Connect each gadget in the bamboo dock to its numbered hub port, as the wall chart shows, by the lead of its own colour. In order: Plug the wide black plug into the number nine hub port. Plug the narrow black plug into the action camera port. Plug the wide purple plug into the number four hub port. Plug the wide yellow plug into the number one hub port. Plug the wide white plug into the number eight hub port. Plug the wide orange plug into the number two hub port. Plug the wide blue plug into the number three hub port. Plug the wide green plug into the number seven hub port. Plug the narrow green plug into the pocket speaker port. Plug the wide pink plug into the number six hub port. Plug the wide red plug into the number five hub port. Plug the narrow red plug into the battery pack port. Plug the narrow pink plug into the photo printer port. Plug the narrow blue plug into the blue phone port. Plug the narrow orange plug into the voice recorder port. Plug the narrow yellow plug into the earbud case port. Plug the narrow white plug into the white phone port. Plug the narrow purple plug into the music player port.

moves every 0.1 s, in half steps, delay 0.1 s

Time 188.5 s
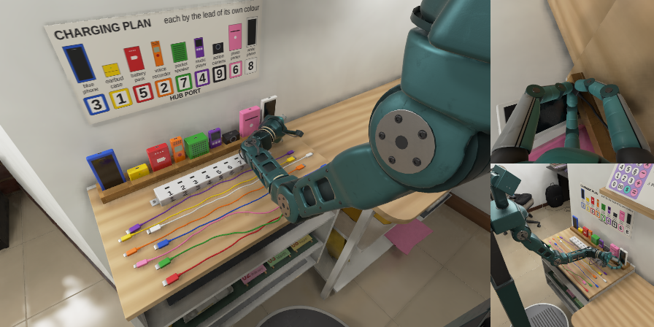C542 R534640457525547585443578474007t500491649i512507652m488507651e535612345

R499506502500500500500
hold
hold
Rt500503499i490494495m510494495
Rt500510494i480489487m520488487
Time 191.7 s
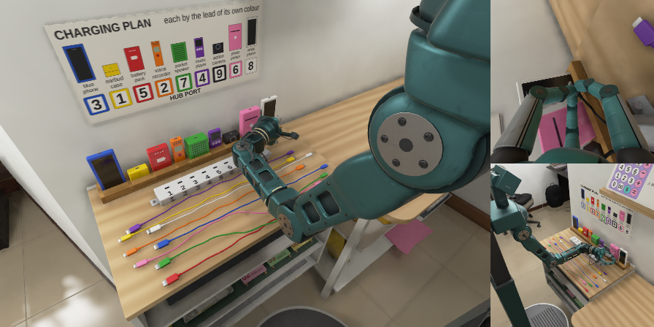C542 R527634445526547585442578475001t500499646i511506651m489506651e536616336

R479496481t500504498i465486471m535485471
R489498488i465486471m535485471
Ri465486471m535486471
Ri465486471m535486471
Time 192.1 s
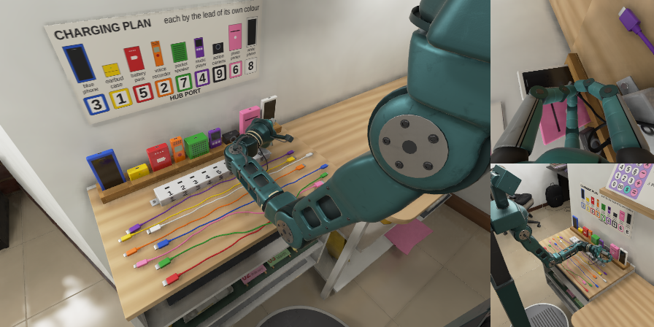C542 R523633442526547585442578475001t500499646i511506651m489506651e535617333

Rt500503498i465486472m535486471
Ri465486472m535486471
R498490500t500503499i465487472m535486471e498490500
R498472500i465487472m535486471e498474500
R500458500i465487471m535486470e500462500
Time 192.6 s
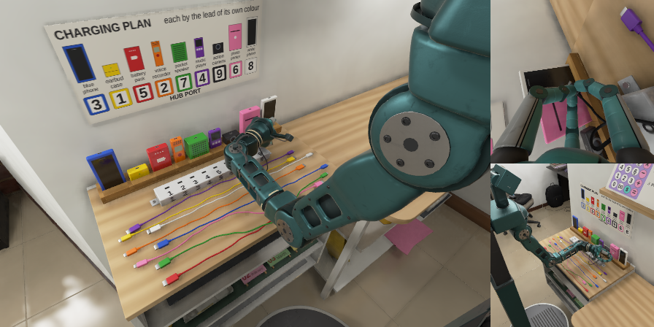C542 R523631442526547585442578475001t500499646i511506651m489506651e535616333

R502450500t500503499i465487472m536486470e500458500
R502450500t500502499i465487472m536486470e500458500
R500456500i465487472m535486471e500458500
R500470500i465487471m535486470e500458500
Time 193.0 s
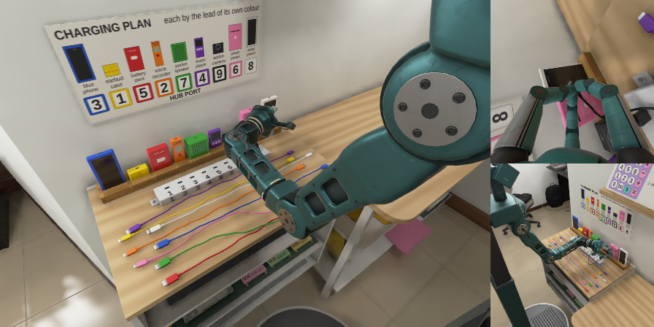C542 R523620442526547585442578475001t500499646i511506651m489506651e535607333

Ri465487471m535486470e500474500
R500498500i465487472m536486471
Rt500501500i465488472m536486471
Ri465488472m536486470
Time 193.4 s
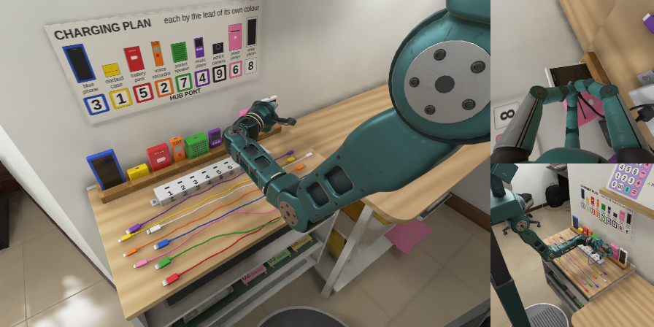C542 R523618442526547585442578475001t500499646i511506651m489506651e535602333

Ri465488472m536486470
R500498498500500502500i465488472m536486470
R494492493500504508500t500501500i465488471m536487470
R486484487498508515500i465488471m536487470
R480476480496510526500i464488471m536487470
